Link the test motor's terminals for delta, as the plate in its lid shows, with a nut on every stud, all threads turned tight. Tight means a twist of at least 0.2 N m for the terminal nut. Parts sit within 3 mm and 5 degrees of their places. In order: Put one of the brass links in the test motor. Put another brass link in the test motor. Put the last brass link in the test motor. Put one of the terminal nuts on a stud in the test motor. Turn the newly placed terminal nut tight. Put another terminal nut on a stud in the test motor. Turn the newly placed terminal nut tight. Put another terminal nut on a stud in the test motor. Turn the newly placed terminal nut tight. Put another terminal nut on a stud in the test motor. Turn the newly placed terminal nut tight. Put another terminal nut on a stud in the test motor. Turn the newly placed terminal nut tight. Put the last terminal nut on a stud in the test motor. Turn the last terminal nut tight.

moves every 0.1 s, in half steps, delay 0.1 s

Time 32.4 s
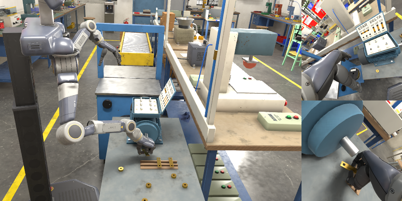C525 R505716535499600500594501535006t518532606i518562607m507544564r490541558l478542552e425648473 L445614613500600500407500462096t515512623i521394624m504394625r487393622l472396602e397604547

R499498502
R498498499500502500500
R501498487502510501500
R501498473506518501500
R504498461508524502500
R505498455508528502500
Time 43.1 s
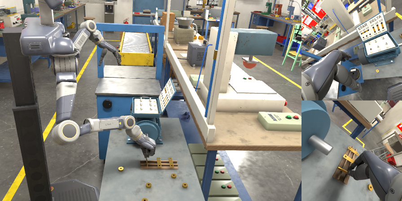C525 R507708522499600501600501506000t515540625i517551626m506543569r490541561l479540555e422645469 L445614613500600500407500462096t515512623i521394624m504394625r487393622l472396602e397604547

Rt501506498i501495498m500500501r499500500l500500501
Rm500500499l501500499
Rm500500498
Rt500501499i500499500m500500499
Rt500491500i499509501m500500502r500500502l500500501
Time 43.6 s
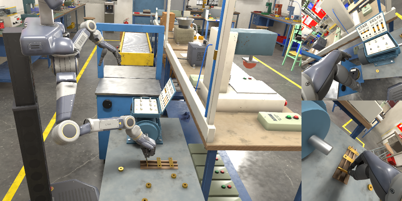C525 R507708522499600501600501506000t515541624i517552625m506544570r490541562l479540556e422645469 L445614613500600500407500462096t515512623i521394624m504394625r487393622l472396602e397604547

Rt500482500i498519501m500500505r500499503l500500502
Rt500482500i499518499
Rr500500502l500500502
hold
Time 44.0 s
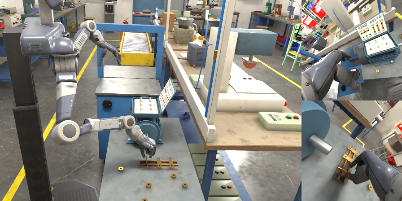C525 R507708522499600501600501506013t515526624i515566627m507544574r490540564l479540558e422645469 L445614613500600500407500462096t515512623i521394624m504394625r487393622l472396602e397604547

hold
Rr500500501l501499501
R502502501498498499500
R509508500498492499500t500501500i499499500
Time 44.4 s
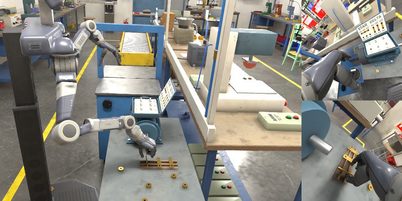C525 R507708522499600501600501506021t515521624i515572625m507544574r490540566l479539559e422645469 L445614613500600500407500462096t515512623i521394624m504394625r487393622l472396602e397604547

R509516500500490500500
R506522501500492500500i500499500
R503522502500496500500
R503516502
